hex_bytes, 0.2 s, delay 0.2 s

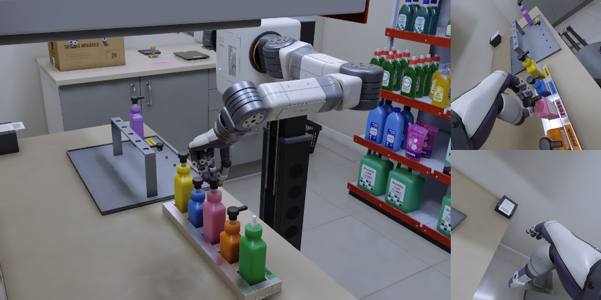R -498 316 1735, 0 100 0, -90 0 -43, 96, tips 15 -12 123, 21 106 124, 4 106 125, -13 107 122, -28 104 102. L -17 455 916, -1 100 0, 65 1 -76, 18, tips 14 -30 124, 25 -62 125, 5 -63 125, -10 -43 56, -22 -42 51. Base. Camera 640, 1 39 92, 100 -1 0

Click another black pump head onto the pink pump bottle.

8008008008008008000008008008008008008008008008008008008008008008008416047448048028387B880B8A080B7FA75280480D75E80A80481982F801813828800800800
